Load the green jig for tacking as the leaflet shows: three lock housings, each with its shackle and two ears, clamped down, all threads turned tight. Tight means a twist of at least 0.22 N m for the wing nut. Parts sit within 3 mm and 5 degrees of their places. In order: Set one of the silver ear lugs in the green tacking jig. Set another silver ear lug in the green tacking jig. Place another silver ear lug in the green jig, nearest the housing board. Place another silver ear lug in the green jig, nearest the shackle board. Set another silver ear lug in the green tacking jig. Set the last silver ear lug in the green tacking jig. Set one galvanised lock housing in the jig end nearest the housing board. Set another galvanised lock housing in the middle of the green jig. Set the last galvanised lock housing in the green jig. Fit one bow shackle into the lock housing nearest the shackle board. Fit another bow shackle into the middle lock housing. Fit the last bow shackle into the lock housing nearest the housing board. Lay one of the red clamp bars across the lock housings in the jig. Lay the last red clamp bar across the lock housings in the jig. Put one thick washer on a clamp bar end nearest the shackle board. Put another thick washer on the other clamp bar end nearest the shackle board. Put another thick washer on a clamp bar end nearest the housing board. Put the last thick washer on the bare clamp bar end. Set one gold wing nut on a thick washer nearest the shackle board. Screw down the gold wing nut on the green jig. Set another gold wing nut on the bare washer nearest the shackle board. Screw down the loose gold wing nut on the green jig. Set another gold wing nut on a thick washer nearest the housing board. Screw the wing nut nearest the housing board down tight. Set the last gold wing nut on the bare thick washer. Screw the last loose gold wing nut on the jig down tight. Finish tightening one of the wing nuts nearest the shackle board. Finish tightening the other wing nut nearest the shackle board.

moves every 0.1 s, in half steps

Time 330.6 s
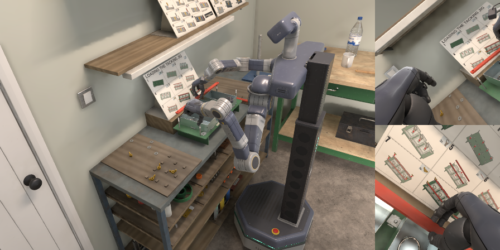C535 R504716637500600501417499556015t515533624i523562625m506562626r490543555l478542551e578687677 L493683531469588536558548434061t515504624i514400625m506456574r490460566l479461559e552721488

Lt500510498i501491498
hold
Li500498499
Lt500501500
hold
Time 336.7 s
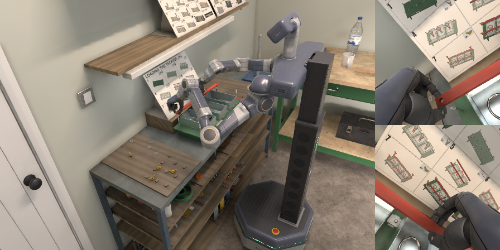C535 R504717637501600501418500557015t514533624i523562625m507562626r490543555l478542551e578687677 L472715591500600500582500443005t515466624i516437625m507456565r490459558l479460552e513702510

R503506498503498498500 L505518497m500499498r500499499l500499499
R502506496503498498500 L505518497
R502506496505498497500 L505518497
R502504499 L505516497r499499499l500499499
R502502499502500499500 L504512499
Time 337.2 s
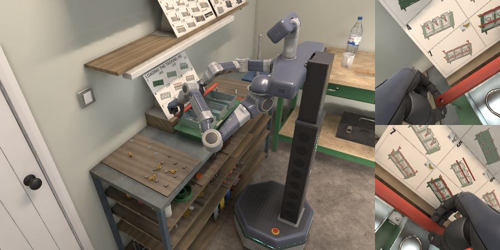C535 R503720636503600505417500555015t514533624i523562625m507562626r490543555l478542551e577688675 L472720590500600500582500443005t515466624i516437625m507455563r490458557l478458551e516705509

R503500501 L503506501
hold
hold
L504498499
Rt502521493
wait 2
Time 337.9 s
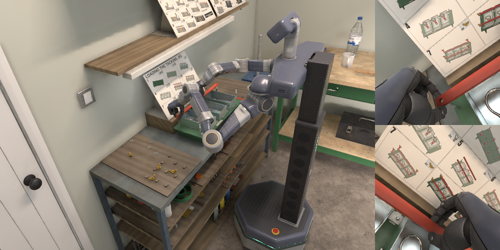C535 R503721636503600505417500555015t515532624i523562625m507562626r490543555l478542551e577688675 L472721590500600500582500443005t515466624i516437625m507455563r490458556l478458551e516706509

R503500501 L503502501
R504506499 L503506501
R504508499 L503508501
R504510499 L503508501e501498497
hold
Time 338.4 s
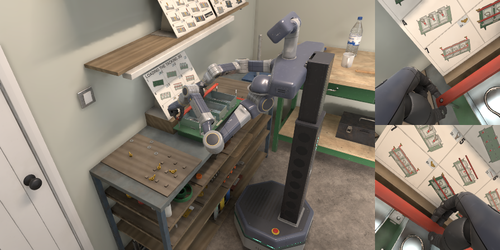C535 R503723636503600505417500556015t515533624i523562625m507562626r490543555l478542551e577689675 L472724590501600500582500443005t515466624i516437625m507455563r490458556l478458551e517707508

R503504501
R503502501
hold
hold
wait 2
R502492499
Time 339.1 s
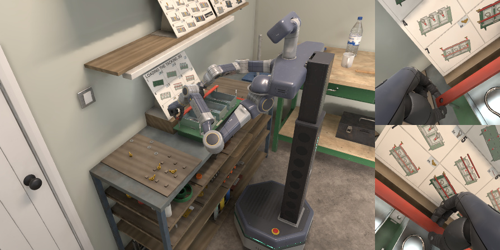C535 R503724636503600505417500555015t515532624i523562625m507562626r490543555l478542551e577690675 L472723590500600500582500443005t515466624i516437625m507455563r490458556l478458551e517707508

hold
hold
Lt503482494i503519493r500499499
hold
hold
R504498499 L506502501
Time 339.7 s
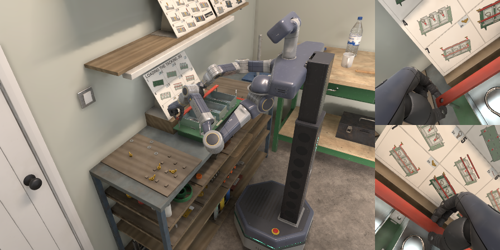C535 R503723636503600505417500556015t515532624i523562625m507562626r490543555l478542551e577690675 L472723590500600500582500443005t516466624i516437625m507455563r490457556l478458551e517707508

R504502499 L506506501
R503508501 L506510501
R502510499 L503514501
R502506499 L503512501
R502502499 L504508499
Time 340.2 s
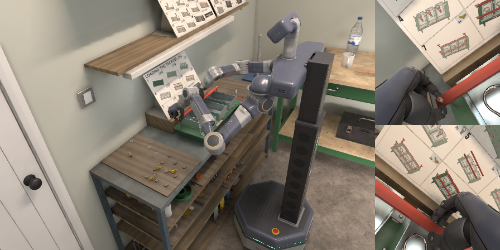C535 R503726636503600505417500555015t515532624i523562625m507562626r490543555l478542551e578691675 L472727590500600500582500443005t516466624i516437625m507455563r490457556l478458551e518709508

L506504501
R504496499t503522492i499491497
hold
R503496501
R503498501t502517494i499493498m499491496 Lt502486495i501514495
Rt500506499i500498500m500497499 Lt500495499i500505499
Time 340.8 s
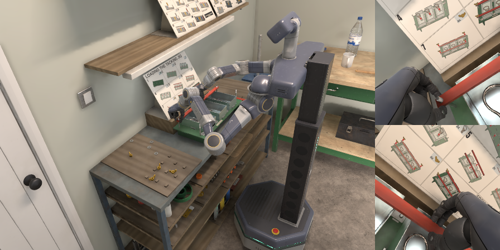C535 R503727636503600505417500555015t515532624i524562625m507562626r490543555l478542551e578692675 L472727590500600500582500443005t516466624i516437625m507455563r490457556l478458551e518709508

Rt500499500i500501500m500501500 Lt500501500i500499500
Rt500498500i500502500m500502500 Lt500502500i501498500
Rt500497500i500503500m500503500 Lt501503500i501497500
Rt500497500i500504500m500504500 Lt501504500i501497500
Rt500495500i500505500m500506500r500498504l501498503 Lt500509500i500494500m500501505r500501504l500502504
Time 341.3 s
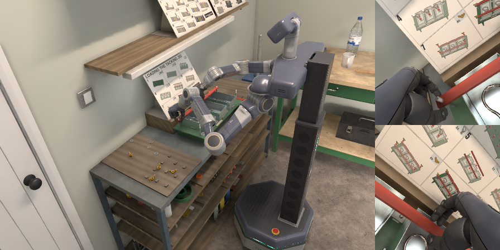C535 R503726636503600505417500555022t515528625i524566625m506565626r490543555l478542551e578692675 L472727590500600500582500443011t516470624i516433625m507455563r490457556l478458551e518709508

Ri500503500r500499503l501497504 Li499496500m500500506l500501503
Ri500503500m500502499r500498507l500499504 Lm500500506r500502507l501502506
Rr500499504l500499502 Li499500500m500500506r500501503l500501503
R503498501l500500502 L502496499r500500502l500500503
R503492501i500502501r500500502 L502488499m500501504r500500502l500500502
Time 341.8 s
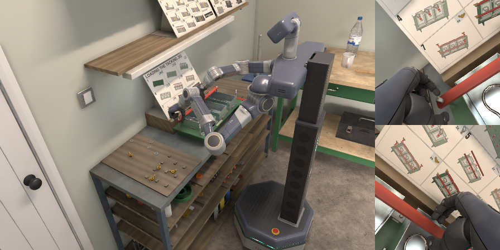C535 R503726636503600505417500555030t515524625i524569625m506569625r490540562l478540555e578692675 L472727590500600500582500443020t515477624i515429625m507456572r490459562l478460557e518709508

R503480501l500500502e496482501 L503478501
R503464501i500499500r500500502 L504464502r500500502
R506452506r500500502l500500502 L504450499r500500502l501500501
R516448520498494501500r500500502 L506430494502502503500
R528448541498486501500 L509414484504504507500e486460490
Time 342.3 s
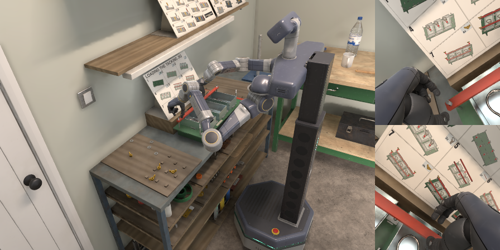C535 R504717638503600505416500554030t515524625i524569625m506569625r490540565l478540558e578687677 L472716589499600501582501443020t515477624i515429625m507457574r490459565l479460559e515703508

R541454564498474501500l501500501 L516408470508508512500l500501501e499464474
R548464578500462500500 L522410454510510515500
R550478582500456500500e591512567 L528422438513510515500
R547486577498454501500l500499501e593518555 L529434425514510517500r500500501
R544490572498452501500e590524543 L532446415515512519500
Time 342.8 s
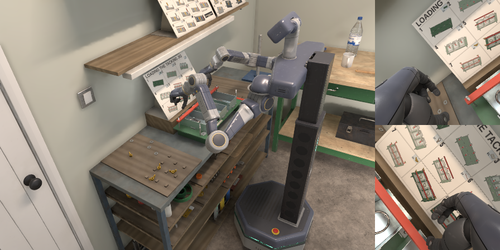C535 R515709656501600505404500527030t515524625i524569625m506569625r490540566l479540559e599688694 L476696578488599510576516438020t515477624i515429625m507457574r490459565l478461560e521700497

R541496569497452499500e578526529 L535458409517514518500
R539500565497452499500e569526521 L535468406517514518500
R538502564500452500500 L534474404517512518500
R538504564500452500500 L536482403517512515500
R538508564499452498500 L535488402515510512500
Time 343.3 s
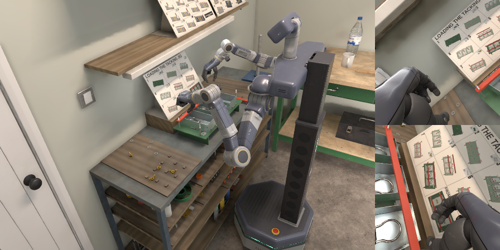C535 R525709673499600503402500483030t515524625i524569625m506569625r490540566l479539560e617695699 L485685553473592527564539434020t515477624i515429625m507457574r490459566l478461560e542714488

R538512564499452498500 L532492408511508509500e544544509
R538514564499452498500 L530496419507506507500e528532513
R540520567499452498500 L522500439504504502500
R541526569500452500500 L514500457
R544538572500454500500 L509500477
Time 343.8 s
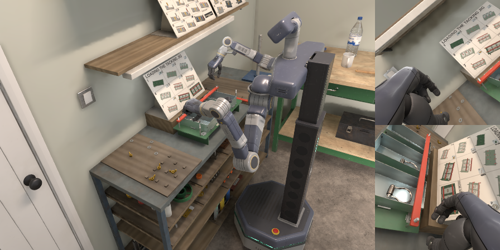C535 R535713691499600501419500442030t515524625i524569625m506569625r490540566l479539560e622697699 L492684533468587537557549434020t515477624i515429625m507457574r490459566l478461560e551722489

R541548571500456500500e497492502
R535556559500462500500
R527560544502472499500
R517556525502484499500 L502500499
R507540510
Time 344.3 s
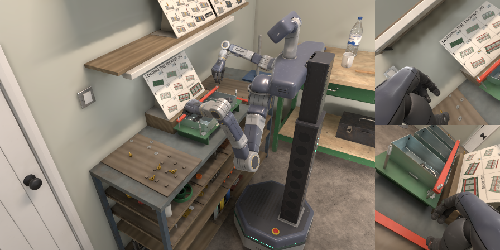C535 R544729707500600500443500418030t515524625i524569625m506569625r490540566l479539560e622698699 L492684531469588536557548434020t515477624i515429625m507457574r490459566l478461560e551721489

R503520501
R502506499
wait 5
R502500499 L502500499
hold
hold
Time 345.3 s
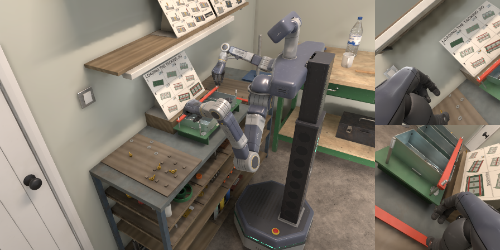C535 R544732707500600500443500418030t515524625i524569625m506569625r490540566l479539560e622700698 L492684531469588536557548434020t515477624i515429625m507457574r490459566l478461560e551721489

L502498499
hold
R502508499
R503526498
R504546499
R503560501500500500500e504522492
R503568501e502522492
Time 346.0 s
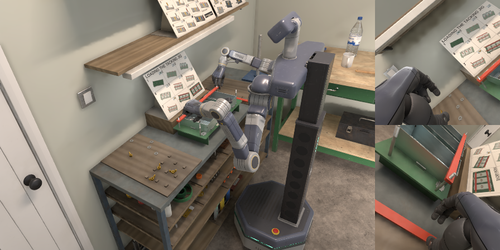C535 R544741707500600500443500418030t515524625i524569625m506569625r490540566l479539560e622704697 L492684531469588536557548434020t515477624i515429625m507457574r490459566l478461560e551721488

R504566499
R503556498500500500500
R502540499
R502524499
hold
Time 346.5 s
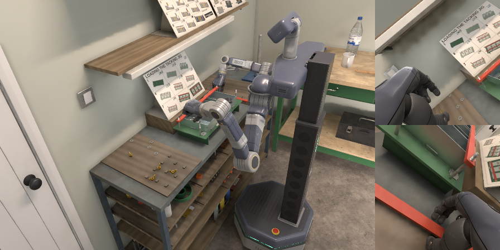C535 R544754707500600500443500418030t515524625i524569625m506569625r490540566l479539560e622709694 L492684531469588536557548434020t515477624i515429625m507457574r490459566l478461560e551721488

hold
hold
Rt500506500i500495500m500496500
hold
Rt500506500i500495500m500496500
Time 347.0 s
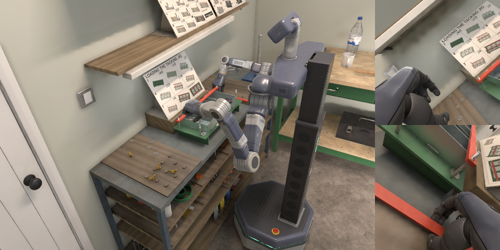C535 R544755707500600500443500418023t515528625i524565625m506566625r490540566l479539560e622709694 L492684531469588536557548434020t515477624i515429625m507457574r490459566l478461560e551721488

Rt500505500i500495500m500496500
Rt500505500i500495500m500496500
Rt500501499i500500499m500495500
Rt501506498i499496499m500498499l500500499
Rt502515495i498492497m499495497r500500498l501501498
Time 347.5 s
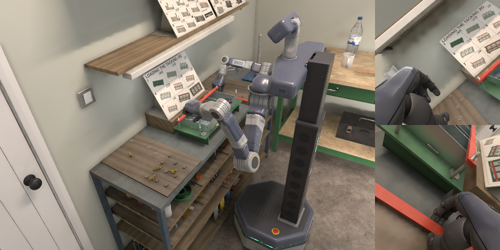C535 R544755707500600500443500418017t515531624i524563626m507563625r490540566l479539559e622709694 L492684531469588536557548434020t515477624i515429625m507457574r490459566l478461560e551721488

Rt503523492i498488497m499491496r500500497l501500497
Rt502524492i498488496m499490496l501500497
R503494501t502523492r500500497
R503486501r500500497l501500497
R502478499
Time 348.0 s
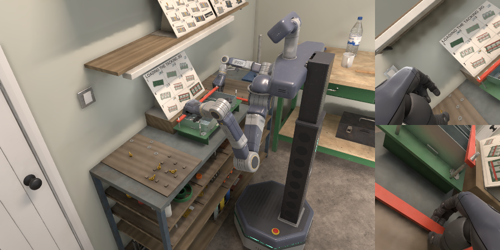C535 R545754707501600500443500418015t515533624i523563626m506563625r490540562l479539556e622709694 L492684531469588536557548434020t515477624i515429625m507457574r490459566l478461560e551721488

R501472497t503522492r500500497l500500498
R502472499l500500498
R502466499m500490495r499501497
R502460499
R501456497l500501499
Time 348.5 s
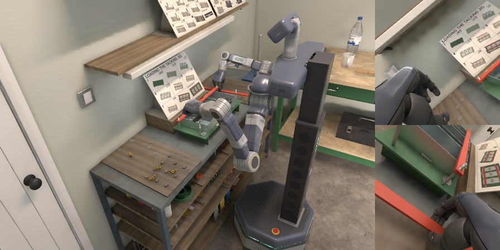C535 R544746707500600500443500418015t515533624i523562626m506563625r490541558l479539553e622706696 L492684531469588536557548434020t515477624i515429625m507457574r490459566l478461560e551721488

R502454496500502500500e501480509
R503446493500506500500t502522492r500501499l500501499e507480510
R504440492500512500500e511482509
R504436488500516500500e513484508
R503436483500518500500r500501499l500501499e512486507
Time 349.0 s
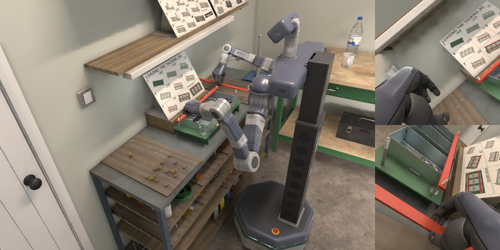C535 R545731705501600500436501424015t514533624i523562626m506563625r490542557l478540552e625702698 L492684531469588536557548434020t515477624i515429625m507457574r490459566l478461560e551721488

R502440482498518501500e513488505
R503446479500518500500
R504450478500518500500
R505454475500518500500
R505458472500518500500
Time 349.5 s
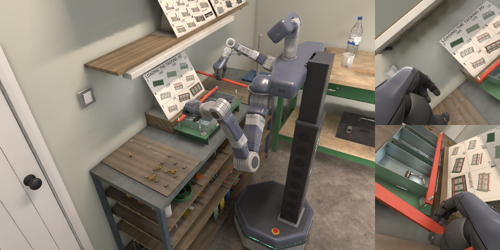C535 R545719700501600500423501436015t514533624i523562626m506563625r490542556l478541551e629700699 L492684531469588536557548434020t515477624i515429625m507457574r490459566l478461560e551721488

R504462471500518500500
R504466471500518500500
R503468469501518502500
R505472468501518502500
R506474467498516501500e511494502
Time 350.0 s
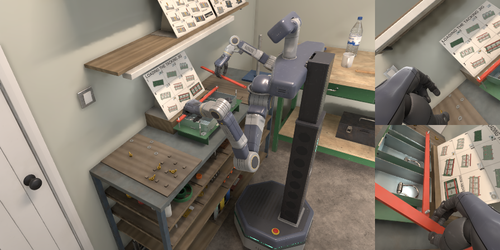C535 R546712692500600501414501448015t514533624i523562626m506563625r490542556l478541551e631700699 L492684531469588536557548434020t515477624i515429625m507457574r490459566l478461560e551721488

R504478466498516501500e509492503
R503480464500518500500
R504482466500518500500
R504482466500518500500
R504484463500518500500
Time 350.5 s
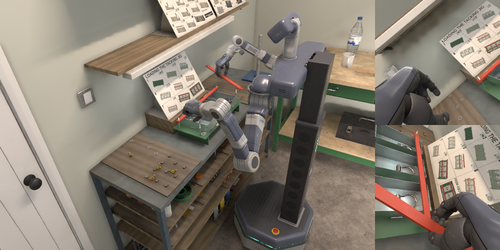C535 R546707682500600500406500465015t514533624i523562626m506563625r490542556l478541551e633699700 L492684531469588536557548434020t515477624i515429625m507457574r490459566l478461560e551721488

R504486463500518500500
R503488464500518500500
R503490464500518500500
R503490464500518500500
R503490464500518500500
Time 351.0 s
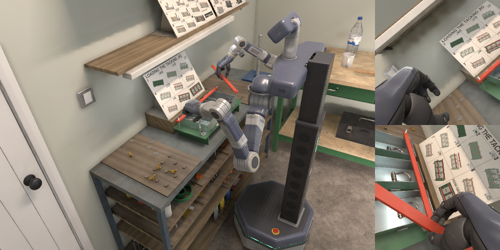C535 R546705673501600500402501481015t514533624i523562626m506563625r490542556l478541551e632697700 L492684531469588536557548434020t515477624i515429625m507457574r490459566l478461560e551721488

R503492464500518500500
R503494464501518502500
R501494466501518502500
R500494464500518500500e482482505
R500494464500518500500e479480505
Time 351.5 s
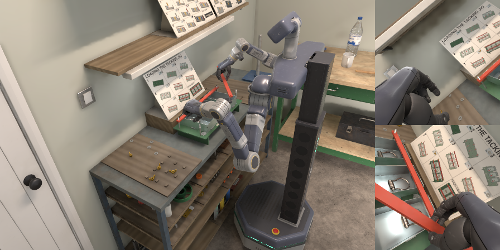C535 R546705663500600500400500498015t514533624i523562626m506563625r490542556l478541551e629695701 L492684531469588536557548434020t515477624i515429625m507457574r490459566l478461560e551721488

R501494463500518500500e476482504
R500494464500518500500
R499496462500518500500
R499496462500518500500
R499494462500518500500
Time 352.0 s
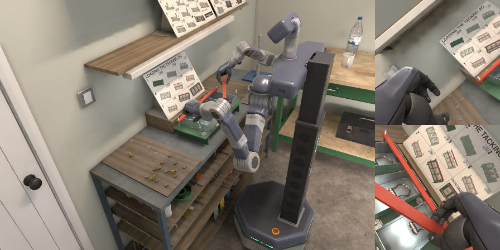C535 R545705653500600500401500516015t514533624i523562626m506563625r490542556l478541551e620690701 L492684531469588536557548434020t515477624i515429625m507457574r490459566l478461560e551721488

R496494462500518500500
R495496460500518500500
R495496460500518500500
R494496458500518500500e447464485
R493496457500518500500e451450488
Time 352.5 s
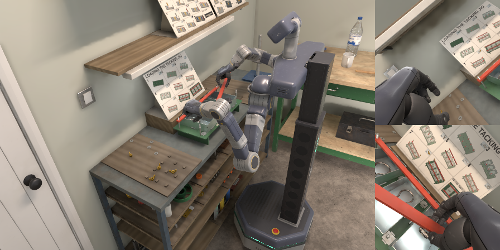C535 R543705642500600500405501532015t514533624i523562626m506563625r490542556l478541551e606683698 L492684531469588536557548434020t515477624i515429625m507457574r490459566l478461560e551721488

R493496457501518502500e452438482
R491496455500518500500e450438476
R488498453500518500500e446436466
R485502450500518500500e444440460
R483504446500516500500e445442455
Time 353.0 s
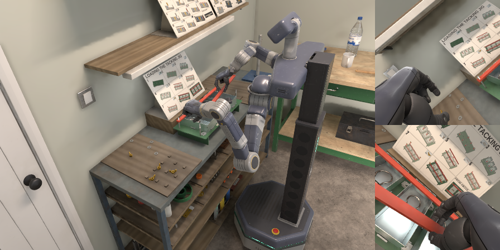C535 R539706629500600500412500547015t514533624i523562626m506563625r490542556l478541551e592667690 L492684531469588536558548434020t515477624i515429625m507457574r490459566l478461560e551722488

R480504446500516500500e446446449
R480510449500516500500t504521492m499489495r500501500e447466447
R481518455500512500500e455482451
R486524466501508502500e469480461
R491526480e482486476
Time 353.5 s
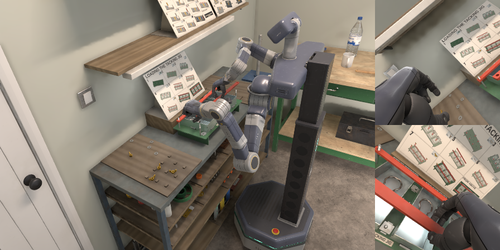C535 R533712617501600501418500557015t516533624i523563626m506562625r490543556l478541551e579658677 L492684531469588536558548434020t515477624i515429625m507457574r490459566l478461560e551721488

R498526489e489500488
R502524496498500501500e494510494
R504516499t501522492m500491496
R503504501
hold
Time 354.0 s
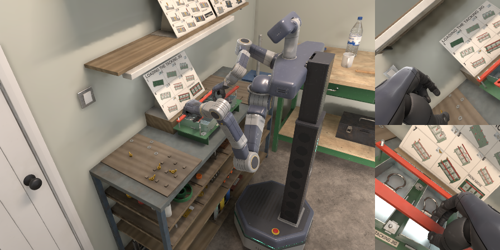C535 R533717616500600500418500557015t515533624i523563626m506562625r490543556l478541551e578659676 L492684531469588536557548434020t515477624i515429625m507457574r490459566l478461560e551721488

hold
hold
hold
hold
R504494502
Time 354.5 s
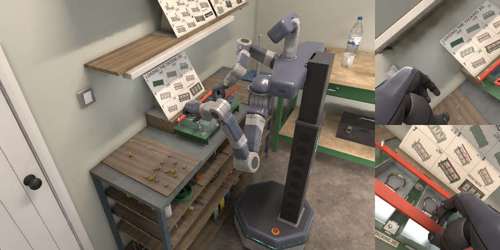C535 R533717616500600500418500557015t515533624i523563626m506563625r490543556l478541551e578659676 L492684531469588536557548434020t515477624i515429625m507457574r490459566l478461560e551721489

hold
Rt501521492i499488496m500490495
hold
hold
L508498519t500503500i500497500
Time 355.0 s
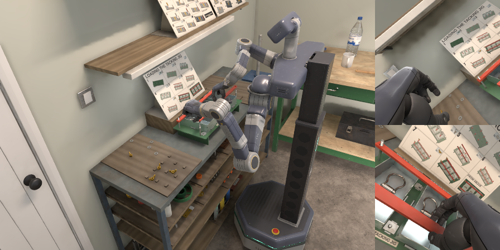C535 R533717616500600500418500557015t515533624i524562626m507563625r490543556l478541551e578659676 L492684531469588536557548434020t515477624i515429625m507457574r490459566l478461560e551721489

L512498540496498498500
L515502565490494492500
L517504585484488484500
L519510600478484478500t500501500
L520520605473480475500e420412489
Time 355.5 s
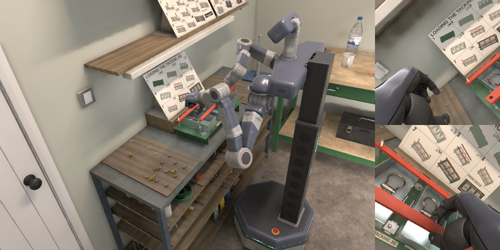C535 R533717616500600500418500557015t514533624i524562625m507563625r490543556l478541551e578659676 L496687552479595521569530434024t515480624i515426625m507457574r490459566l478461560e542714487

L518534601473480470500e419394494
L517550593475480471500e427400506
L514566568480482475500e447442519
R504496499 L510572544488488482500
Rt504521492 L507562522495494489500
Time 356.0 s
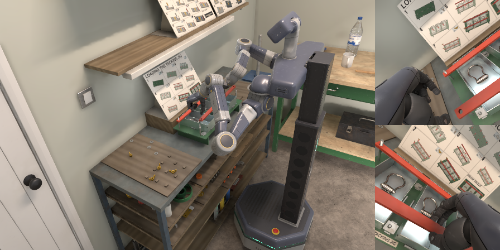C535 R533717617500600500418500557015t514533624i524562625m507563625r490543556l478541551e578659676 L499701569498600500582501442024t515481624i515426625m507457574r490459566l478461560e526695490

L506546508
L504522499
L504506499
hold
hold
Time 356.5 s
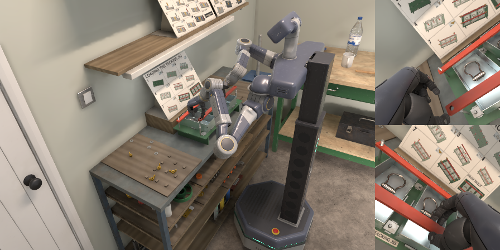C535 R533717616500600500418500557015t515533624i524562625m507563625r490543556l478541551e578659676 L500708570500600500582500443024t515481624i515426625m507457574r490459566l478461560e527700490

hold
hold
L514506495
L523516494499498503500
L519526497
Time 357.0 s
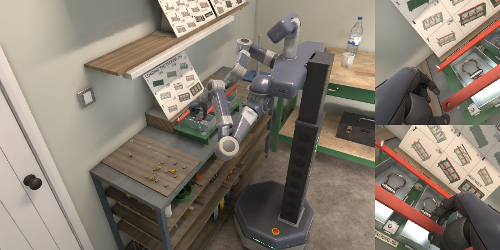C535 R533717616500600500418500557015t515533624i524562625m507563625r490543556l478541551e578659676 L502710569499600500582501443024t515481624i515426625m507457574r490459566l478461560e529702489

L509528499
L504518499
L503506501
L503500501500500500500
hold
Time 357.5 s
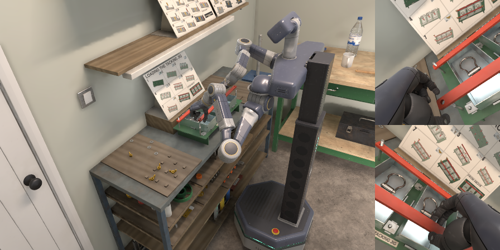C535 R533717616500600500418500557015t515533624i524562625m507563625r490543556l478541551e578659676 L502714569499600500582500443024t515481624i515426625m507457574r490459566l478461560e532706489

hold
hold
Lt500495500i500505500
hold
Li500505500
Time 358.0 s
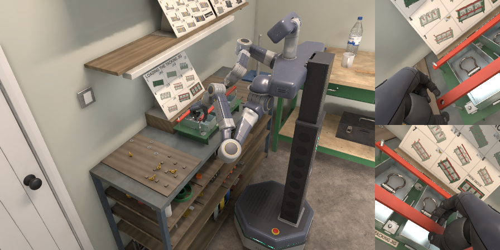C535 R533717616500600500418500557015t515533624i524562625m507563625r490543556l478541551e578659676 L502714569500600500582500443018t515477624i515430625m507457574r490459566l478461560e532706489

Lt500496500i500505500
Li500505500
Lt500497500i500505500
Lt500496500i500505500
Li500505500
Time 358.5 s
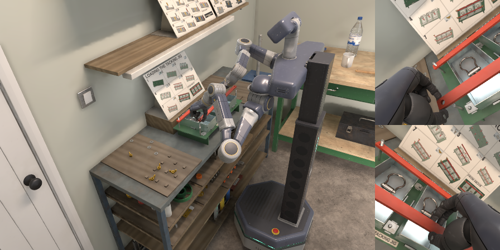C535 R533717616500600500418500557015t515533624i524562625m507563625r490543556l478541551e578659676 L502714569500600500582500443010t515472624i515437626m507457574r490459566l478461560e532706489

Lt499496500i500505500
Lt499496500
Lt500494499i501507498m499500499r500500499l501499499
Lt502487496i503514495m500500497r500500497l501499498
Lt502481493i503520492l501500497
Lt502481493m500500497r500500497l501500497
